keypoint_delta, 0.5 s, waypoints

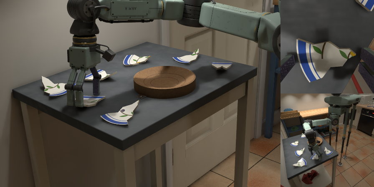R -173 476 1069, -6 99 -14, -36 -15 -92, 109. Base. Camera 496, -2 40 92, 100 5 0

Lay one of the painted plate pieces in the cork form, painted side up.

R500502499494497488505501514 B500500500
